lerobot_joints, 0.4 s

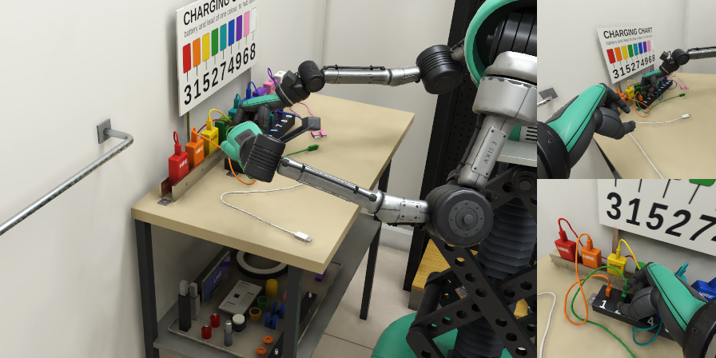R joints 40 8 -46 73 19 -45 53, 602 61 56, 10 47 -88, 99 -1 10, 13, tips 15 27 125, 15 67 126, 6 43 76, -10 40 68, -21 39 61. L joints 7 29 22 96 90 -82 -36, 455 304 163, 7 -62 -78, -79 45 -42, 8, tips 15 -31 125, 15 -64 125, 6 -44 74, -10 -40 66, -21 -39 60. Torso joints 309. Base. Camera 13 1311 744, 33 -80 -50, -91 -40 4
{"right_j1.pos": 40.3, "right_j2.pos": 8.3, "right_j3.pos": -46.4, "right_j4.pos": 72.5, "right_j5.pos": 18.8, "right_j6.pos": -45.3, "right_j7.pos": 53.1, "right_grip.pos": 14, "right_thumb_x.pos": 14.6, "right_thumb_y.pos": 26.8, "right_thumb_z.pos": 124.8, "right_index_x.pos": 15.3, "right_index_y.pos": 66.9, "right_index_z.pos": 125.6, "right_middle_x.pos": 6.1, "right_middle_y.pos": 43.0, "right_middle_z.pos": 75.7, "right_ring_x.pos": -9.8, "right_ring_y.pos": 40.3, "right_ring_z.pos": 67.7, "right_little_x.pos": -21.1, "right_little_y.pos": 38.7, "right_little_z.pos": 61.1, "left_j1.pos": 6.7, "left_j2.pos": 29.1, "left_j3.pos": 22.4, "left_j4.pos": 95.9, "left_j5.pos": 90.4, "left_j6.pos": -81.8, "left_j7.pos": -36.1, "left_grip.pos": 8, "left_thumb_x.pos": 14.7, "left_thumb_y.pos": -30.8, "left_thumb_z.pos": 124.8, "left_index_x.pos": 15.2, "left_index_y.pos": -63.6, "left_index_z.pos": 125.3, "left_middle_x.pos": 6.4, "left_middle_y.pos": -43.6, "left_middle_z.pos": 74.3, "left_ring_x.pos": -9.7, "left_ring_y.pos": -39.9, "left_ring_z.pos": 66.2, "left_little_x.pos": -21.1, "left_little_y.pos": -39.1, "left_little_z.pos": 59.8, "t1.pos": 309.3, "forward.pos": 0.0, "left.pos": 0.0, "turn_left.pos": 0.0}

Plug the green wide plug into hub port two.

{"right_j1.pos": 41.1, "right_j2.pos": 8.3, "right_j3.pos": -46.1, "right_j4.pos": 71.8, "right_j5.pos": 20.4, "right_j6.pos": -45.2, "right_j7.pos": 52.1, "right_grip.pos": 4, "right_thumb_x.pos": 14.7, "right_thumb_y.pos": 33.9, "right_thumb_z.pos": 123.9, "right_index_x.pos": 15.2, "right_index_y.pos": 61.7, "right_index_z.pos": 125.4, "right_middle_x.pos": 6.3, "right_middle_y.pos": 44.0, "right_middle_z.pos": 74.9, "right_ring_x.pos": -9.8, "right_ring_y.pos": 40.2, "right_ring_z.pos": 66.7, "right_little_x.pos": -21.0, "right_little_y.pos": 39.0, "right_little_z.pos": 60.4, "left_j1.pos": 6.8, "left_j2.pos": 29.1, "left_j3.pos": 22.3, "left_j4.pos": 95.8, "left_j5.pos": 90.3, "left_j6.pos": -81.8, "left_j7.pos": -36.1, "left_grip.pos": 8, "left_thumb_x.pos": 15.1, "left_thumb_y.pos": -31.5, "left_thumb_z.pos": 124.8, "left_index_x.pos": 14.9, "left_index_y.pos": -62.9, "left_index_z.pos": 125.6, "left_middle_x.pos": 6.3, "left_middle_y.pos": -43.7, "left_middle_z.pos": 74.4, "left_ring_x.pos": -9.8, "left_ring_y.pos": -40.1, "left_ring_z.pos": 65.5, "left_little_x.pos": -20.9, "left_little_y.pos": -39.2, "left_little_z.pos": 59.9, "t1.pos": 309.2, "forward.pos": 0.2, "left.pos": 0.0, "turn_left.pos": 0.0}
